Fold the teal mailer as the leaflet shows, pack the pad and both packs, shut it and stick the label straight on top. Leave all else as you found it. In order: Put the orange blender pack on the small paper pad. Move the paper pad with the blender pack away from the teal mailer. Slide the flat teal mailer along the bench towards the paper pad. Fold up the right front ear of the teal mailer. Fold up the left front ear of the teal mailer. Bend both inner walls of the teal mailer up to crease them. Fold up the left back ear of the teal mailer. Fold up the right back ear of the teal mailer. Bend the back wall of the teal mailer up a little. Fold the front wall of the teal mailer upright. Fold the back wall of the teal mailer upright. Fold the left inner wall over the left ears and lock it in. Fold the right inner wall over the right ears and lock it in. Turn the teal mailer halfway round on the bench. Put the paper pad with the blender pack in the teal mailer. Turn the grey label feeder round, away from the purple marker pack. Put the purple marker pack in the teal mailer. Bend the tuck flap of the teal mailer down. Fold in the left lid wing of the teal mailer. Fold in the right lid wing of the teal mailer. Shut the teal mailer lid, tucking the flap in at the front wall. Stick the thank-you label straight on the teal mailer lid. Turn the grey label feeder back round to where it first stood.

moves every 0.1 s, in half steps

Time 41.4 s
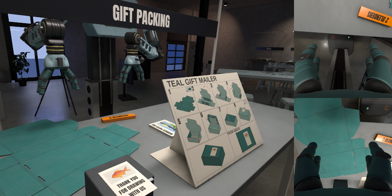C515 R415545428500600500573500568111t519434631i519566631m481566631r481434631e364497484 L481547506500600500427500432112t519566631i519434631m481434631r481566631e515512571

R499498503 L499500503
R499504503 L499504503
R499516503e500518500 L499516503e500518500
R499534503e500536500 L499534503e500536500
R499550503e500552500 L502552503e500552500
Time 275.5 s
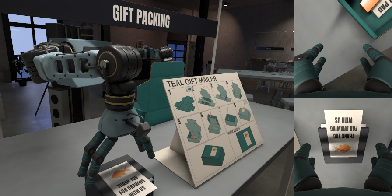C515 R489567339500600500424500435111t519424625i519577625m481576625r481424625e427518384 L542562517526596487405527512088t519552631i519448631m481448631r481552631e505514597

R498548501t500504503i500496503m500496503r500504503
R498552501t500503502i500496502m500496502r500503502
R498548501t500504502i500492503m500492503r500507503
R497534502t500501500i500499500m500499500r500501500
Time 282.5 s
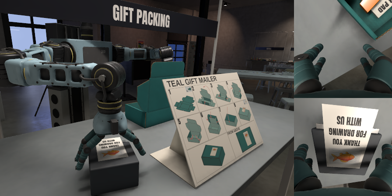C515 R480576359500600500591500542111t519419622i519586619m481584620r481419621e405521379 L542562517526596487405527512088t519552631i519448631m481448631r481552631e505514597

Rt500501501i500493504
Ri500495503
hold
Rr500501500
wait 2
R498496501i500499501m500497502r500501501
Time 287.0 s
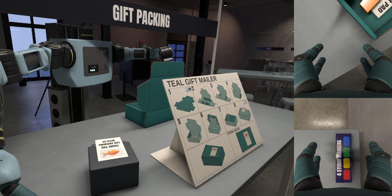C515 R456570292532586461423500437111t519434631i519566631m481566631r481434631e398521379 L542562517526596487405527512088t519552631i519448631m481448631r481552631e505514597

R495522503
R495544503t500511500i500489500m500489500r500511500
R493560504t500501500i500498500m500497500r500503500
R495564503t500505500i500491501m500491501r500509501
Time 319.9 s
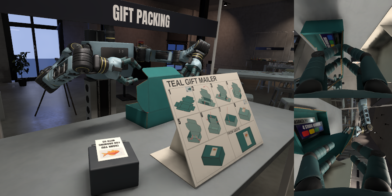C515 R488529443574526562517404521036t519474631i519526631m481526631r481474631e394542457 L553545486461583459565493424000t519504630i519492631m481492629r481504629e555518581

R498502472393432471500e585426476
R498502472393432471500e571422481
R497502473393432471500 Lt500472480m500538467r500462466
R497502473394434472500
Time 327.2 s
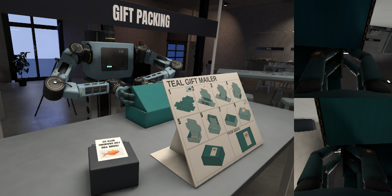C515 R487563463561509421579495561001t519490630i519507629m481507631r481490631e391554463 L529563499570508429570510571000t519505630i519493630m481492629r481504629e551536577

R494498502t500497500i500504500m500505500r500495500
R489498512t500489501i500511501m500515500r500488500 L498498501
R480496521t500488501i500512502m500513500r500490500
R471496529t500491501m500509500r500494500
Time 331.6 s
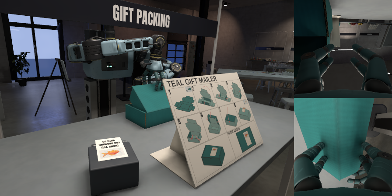C515 R510551489494600506436491576079t519452631i519548631m481548631r481452631e440508466 L531562515574503433567501574038t518527631i519473631m481468631r481527631e551542593

Ri500499500 L569502499537460530500e494514509
L557502491548466550500
Rm500498500r500501500 L542504491554478565500
L523502492550498582500
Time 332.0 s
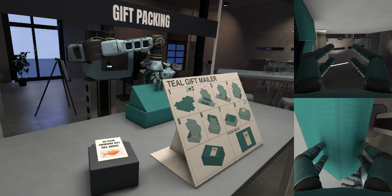C515 R510551489495600506436491576079t518452631i519547631m481548631r481452631e440508466 L542563515581536454551494586038t518527631i519473631m481472631r481527631e551542594

L510502493542516595500
Rt501501501 L497504492529532604500
L489506491517540607500
Rt501501500 L482512488504546606500
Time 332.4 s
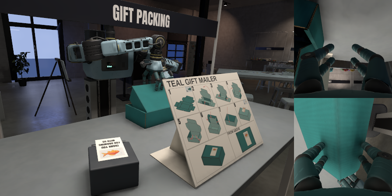C515 R510551489495600507436491576079t518452631i519547631m481547631r481453631e440508466 L543566514548578459560505580038t518527631i519473631m481472631r481527631e554534604

Rm500499499 L480516485493548604500
L479522480483548600500
L481526479477544595500
L480534477473542588500
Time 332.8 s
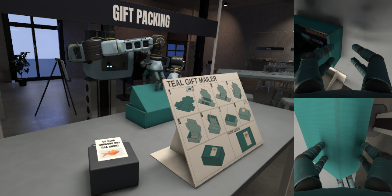C515 R510551489495600507436492576078t519452631i519547631m481547631r481453631e440508466 L538569511483587453565546561039t518527631i519473631m481472631r481527631e552533613

Rm500501500 L479540480472536579500
L483538485479526555500
R496502501499500498500 L488528493488512529500
R497506499494500494500 L492520498
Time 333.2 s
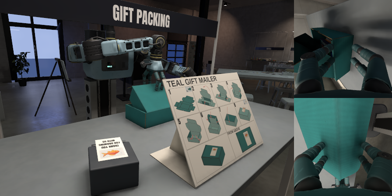C515 R510551489495600506436492576078t519453631i519547631m481547631r481453631e440508466 L534575508440562449548578540039t518527631i519473631m481472631r481527631e550541611

R497512499489500491500 L494516502
R499518498486500490500m500500501
R502520496486500490500 Lm500501500
R503522493488500489500t499501500
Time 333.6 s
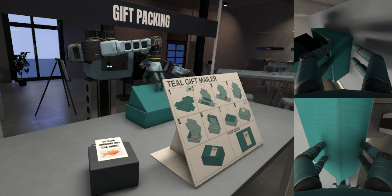C515 R511553488500600499436501577078t519453631i519548631m481548631r481453631e438508465 L534576508439561449546580539041t518527631i519470631m481470631r481527631e550541611

R503520491489500491500 Li500503500m500503500
R505520489492500491500t499500500i500500501 Li500504500m500504499
R507520488494500494500i500499501
R507520488495500496500 Li500505500m500505499
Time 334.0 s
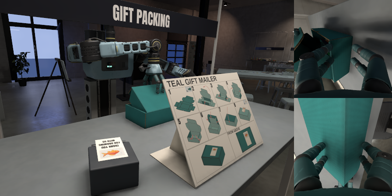C515 R512556487505600494436508576079t518453631i519549631m481548631r481453631e437509464 L534576508439560449546580539041t518527631i519470631m481470631r481527631e550541611

R508520487
R508518487t501500500m500498500 Li500506500m500505500
R509518484i500497500 Lm500506499
Rm500497500 Li500506499
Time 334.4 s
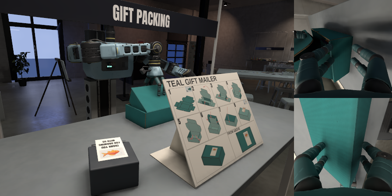C515 R513559485506600492436509576080t518453631i519549631m481549631r481453631e438511464 L534576508439560449546580539040t518527631i519471631m481471631r481527631e550541611

Li500506499m500506499
R499504496t500499500i500496500m500496500 Li500507499m500506499
Rr500499500 Lm500507499
hold
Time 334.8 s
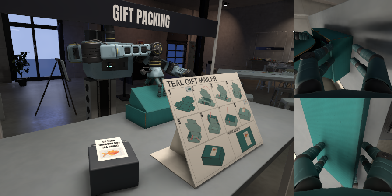C515 R514560484506600492436510576079t519453631i519549631m481548631r481453631e438511464 L534576508439560449546580539040t518527631i519471631m481471631r481527631e550541611

Ri500496500 Li500507499
hold
Li500508499m500507499
R497510495m500497500r500501500
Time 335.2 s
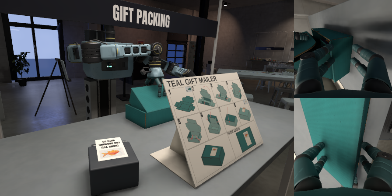C515 R514560484506600492436510576079t519452631i519548631m481548631r481452631e438511464 L534576508439560449546580539040t518527631i519471631m481472631r481527631e550541611

R493518493t500501500 Lm500508499
R491524494499502498500i500496501m500497500 Li500508499
R491524497
R493524497
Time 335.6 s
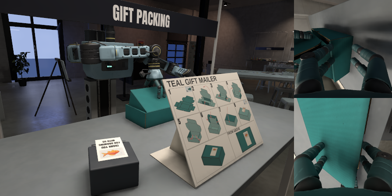C515 R513562484507599491436512576080t519452631i519548631m481548631r481452631e437512463 L534576508439560448546580539039t518527631i519472631m481472631r481527631e550541611

R493524497t500501501m500496501r500502501 Li500509499
R493524497501500502500 Lm500508499
R493522500t500497501i500499501m500499501r500498501 L497508499
R491520501506502506500m500500501
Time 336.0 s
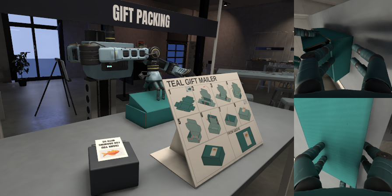C515 R512565485508599490436513576081t518451631i519549632m481549631r481451631e437513463 L534576508439560448546580539039t518527631i519472631m481472631r481527631e550541610

R489518505512502511500t500493500i500502501m500503501r500494501e506506501
R488516508517502515500t500493500i500504500m500505500r500493501 Li500509498
R488514508520500515500t500491499i500508499m500508499r500491500
R490512507519500514500t501492499i500507499m500507499r500491499
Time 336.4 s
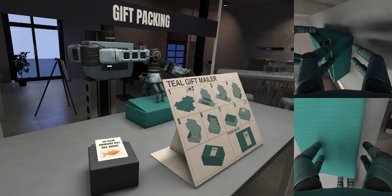C515 R511567487501600499436502577094t518443631i519553632m481554631r481444632e437514463 L534576508439560448546580539039t518527631i519472631m481472631r481527631e550541610

R492512506516500513500t501492499i500507499m500506499r500492499
R493512504512502511500r500493499 Lm500508498
R494512502508502509500m500502500
R497510499506502506500t500500501i500499501m500499501r500499500 Li500509498
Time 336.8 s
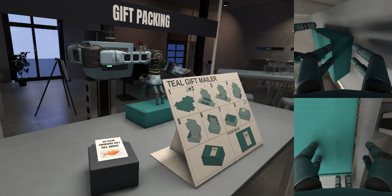C515 R510569488496600505436494577106t519436630i519558631m481558631r481438631e438516464 L534576508439560448546580539039t518527631i519472631m481472631r481527631e550541610

R498506497t500508502i500490502m500491502r500510502 L498506501
R498494497t500516503i500480502m500480502r500522503 L499498503i500510498m500509499
R496478498502500503500t500524503i500468501m500468501r500535503 L504486507
R496454501t500523502i500472500m500471500r500534501 L511466509m500508499
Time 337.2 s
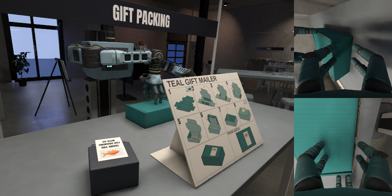C515 R510567487495600505436493577064t519455634i519536634m481536633r481461634e438516464 L535575508439561449546579539032t518527631i519479630m481478630r481527631e550541611

R497434502t500509500i500491500m500490500r500514500 L514448514501502497500i500501500m500501500
R497434502t500483497i500528498m500528498r500475497 L513446513i500494501m500495500
R497448502i500531498 L509458510i500492502m500493501
R498470501 L506476506i500494501
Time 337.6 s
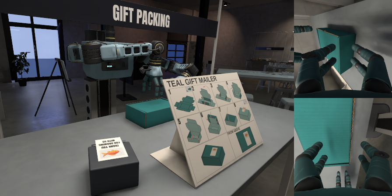C515 R510557487495600506436492577091t519444632i519552633m481552633r481448633e439512465 L538567511439562450548579539036t518527631i519475631m481475631r481527631e551538612

R497486499
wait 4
L496500501
R497500499
hold
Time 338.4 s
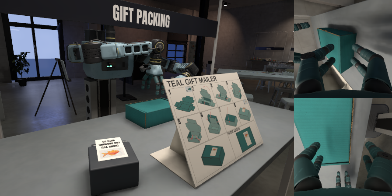C515 R510556487495600506436492577100t519441631i519558631m481559632r481441631e439511465 L538567511439561450548579539038t518527631i519473631m481473631r481527631e551537612

L497500499
R496500501
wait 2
R490500485495502496500t500512500i500489500m500489500r500511500
R482502466488504493500e474488483
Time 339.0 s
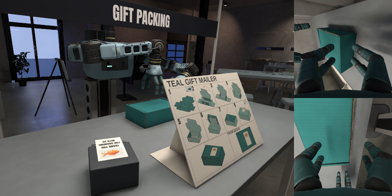C515 R510556487495600505437493577096t519444631i519556632m481557632r481443632e438511464 L538567511439561450548579539038t518527631i519473631m481473631r481527631e551537612

R467504433477506487500t500512500i500489500m500490500r500511500e449488467 Le503496498
R455506408469508482500t500512500i500490500m500490500r500510500e429490459
R446506387461510478500t500512500i500489500m500490500r500510500e415492456
R442508375457512476500t500512500i500489500m500490500r500510500e404494458
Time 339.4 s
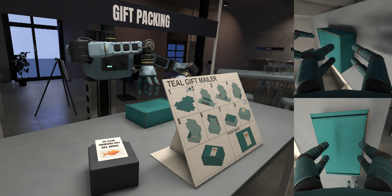C515 R504557473505599489440511579066t519461631i519543632m481544632r481457632e427509458 L538567511439561450548579539038t518527631i519473631m481473631r481527631e551537612

R440508372454512475500t500512500i500489500m500490500r500511500e402494465
R440508372454512475500t500511500i500489500m500489500r500511500
R440510372454510475500t500505500i500489500m500489500r500511500
R440512372454510475500t500504499i500494499m500490499r500506499
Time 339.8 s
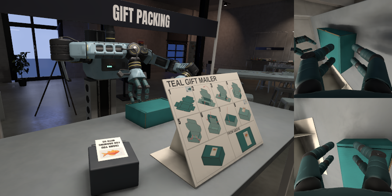C515 R494559450518591463450541576041t519473631i519530632m481532632r481469632e410509452 L538567511439561450548579539038t518527631i519473631m481473631r481527631e551537612

R440512372454512475500t500502499i500495499m500494499r500506499
R440512372454512475500t500503500i500495499m500496499r500505499
R440510372454512475500t500508498i500487497m500489497r500513497
R442512370454512475500t500502500i500496499m500495499r500504499
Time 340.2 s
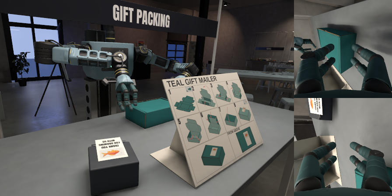C515 R483561424528572437464569563025t519479630i519521630m481522630r481479630e394512451 L538567511439561450548579539038t518527631i519473631m481473631r481527631e551537612

R442512370454512475500t500498501i500502501m500501501r500499501
R443512372454512475500
R445512375454512475500e458526509
R448512383457512476500e471522507
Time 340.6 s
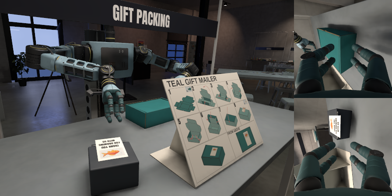C515 R475562404531552421478585547032t519476631i519524631m481524631r481476631e383517453 L538567510439562450548579539038t518527631i519473631m481473631r481527631e551537612

R458510405465508480500r500499500
R469508432474506486500
R483504463
R492500484
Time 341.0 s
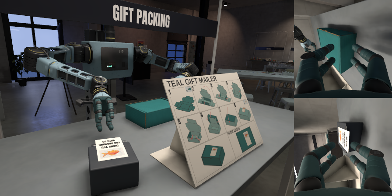C515 R469563390532535412488594533033t519475631i519525631m481525631r481475631e381520453 L538567510439562450548579539038t518527631i519473631m481473631r481527631e551536612

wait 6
R501498502
hold
hold
hold
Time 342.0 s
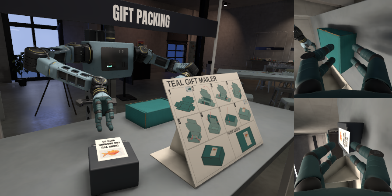C515 R470563390532534412488594532033t519475631i519525631m481525631r481475631e381520453 L538567510439562450548579539038t518527631i519473631m481473631r481527631e551536612

R502510492
R505522479t500501500i500498500m500498500r500501500
R511536463t500506498i500492498m500492498r500508498
R516540456t500501500i500499500m500499500r500501500
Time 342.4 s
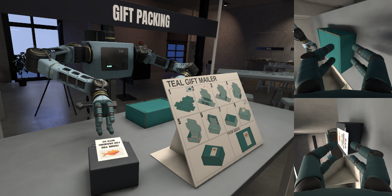C515 R470566387532534412488594532031t519476631i519524631m481524631r481476631e383521453 L537567511439562450548579539038t518527631i519473631m481473631r481527631e551536612

R516536453t500501500i500499500m500499500r500501500
R514524457t500499501i500502501
R511512466i500501500
R507506478
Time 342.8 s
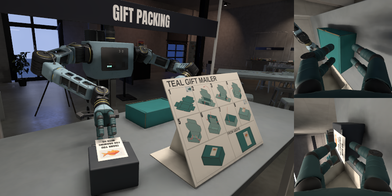C515 R473572379531534412488594532028t519478631i519522631m481522631r481478631e389524452 L538567510439562450548579539038t518527631i519473631m481473631r481527631e551536612

R504502488
hold
hold
Rt500506500i500495500m500495500r500505500
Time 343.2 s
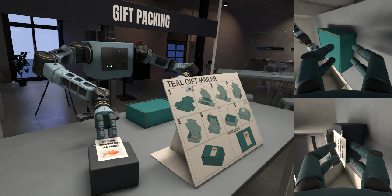C515 R474572377532534412488594532028t519478631i519522631m481522631r481478631e391524452 L538567510439562450548579539038t518527631i519473631m481473631r481527631e551536612

hold
Rt500506500m500495500
Rt500506500i500495500m500495500r500505500
Rt500506500i500496500m500495500r500504500
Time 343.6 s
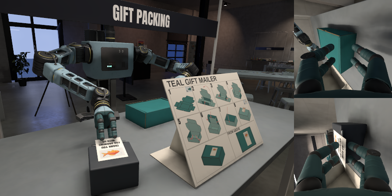C515 R474572377532534412488594532017t519484631i519518631m481517631r481482631e391524452 L538567510439562450548579539038t518527631i519473631m481473631r481527631e551536612

Rt500506500i500496500m500495500r500504500
Rt500506500i500495500m500495500r500505500
Rt500506500m500495500
Rt500505500i500496500m500495500r500504500
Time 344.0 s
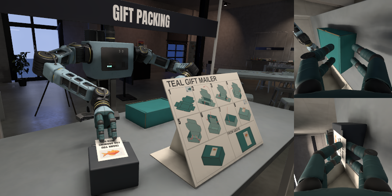C515 R474572377532534412488594532003t519492632i519512631m481511631r481488631e391524452 L538567510439562450548579539038t518527631i519473631m481473631r481527631e551536612

Rt500501499i500495500m500495500r500505500
Rm500495500
Ri500495500r500505500
Rt500502500i500499500m500499500r500501500
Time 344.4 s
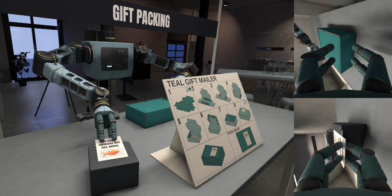C515 R474572377532534412488594532000t519492631i519508631m481507631r481491631e391524452 L538567511439562450548579539038t518527631i519473631m481473631r481527631e551536612

Rt500514493i500482490m500481489r500519489
Rt500526484i500467475m500465473r500534474
Rt500532476i500459462m500458460r500542461
Ri500460463r500540463
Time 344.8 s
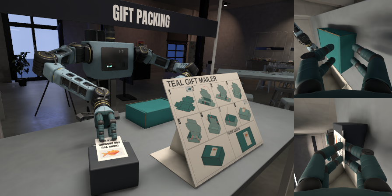C515 R474572377532534411488594532000t519495630i519505630m481505630r481494630e391524452 L538567510439562450548579539038t518527631i519473631m481473631r481527631e551536612

Rt500529478
Rr500539464
hold
R498500504
R498494504
R499486503502500499500
